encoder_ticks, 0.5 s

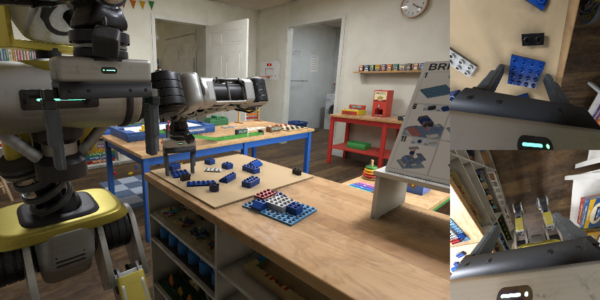R joints 109 11 -78 111 -67 97 -76, 278 20 1049, 0 0 -100, 0 -100 0, 110. L joints 112 89 84 116 -83 -75 -44, -221 417 823, 0 0 -100, -31 -95 0, 82. Torso joints 359. Base. Camera 676 -103 1144, -75 61 -23, 63 78 1
3286,2176,1165,3317,1289,3157,1181,110,3327,3058,3007,3370,1105,1194,1549,82,359,0,0,2048

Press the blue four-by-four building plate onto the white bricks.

3286,2176,1165,3317,1289,3157,1181,110,3329,3059,3009,3370,1107,1198,1549,42,359,0,0,2048
